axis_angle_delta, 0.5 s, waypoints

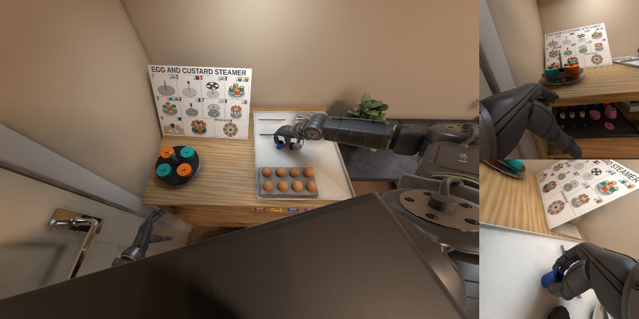R 477 -305 43, 0 -1 -100, 87 49 -1, 21, tips 13 22 104, 20 55 105, 5 57 105, -8 34 55, -18 33 49. L 265 216 9, 27 -57 -78, -96 -9 -27, 81, tips 13 10 103, 18 -89 104, 3 -90 105, -11 -90 102, -24 -88 86. Base. Head -15 60. Camera 116 -18 631, 48 -13 -87, -26 -97 0

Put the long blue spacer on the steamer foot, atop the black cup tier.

right position: 0.3 7.8 4.2; rotation: 0.01 0.00 1.00 8.3; gripper: 0.6; thumb: 0.1 0.9 -0.2; index: 0.0 -0.5 -0.1; middle: 0.0 -0.3 -0.1; ring: 0.0 0.0 -0.3; little: 0.1 0.0 -0.3
left position: 0.0 0.0 0.0
base: 0.0 0.0 0.0
head: 0.2 0.0
